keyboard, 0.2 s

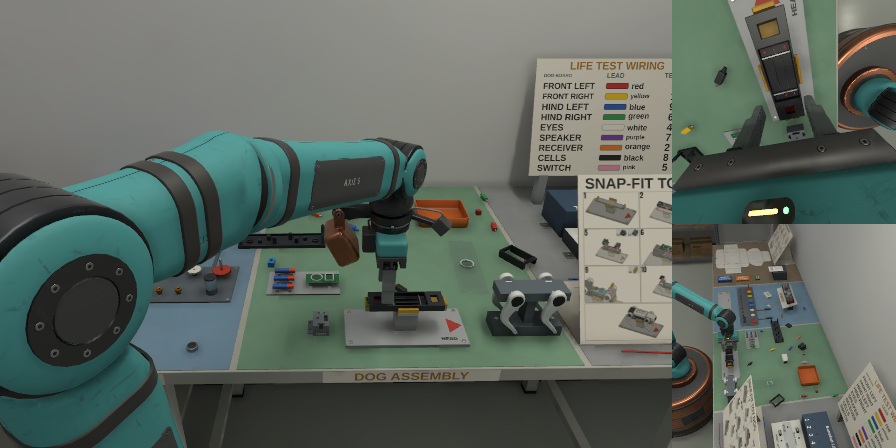R 91 521 717, 0 100 0, 0 0 -100, 55. Camera 616, 0 48 87, 100 0 0

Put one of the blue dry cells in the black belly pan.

> a26 r8 w20 e9
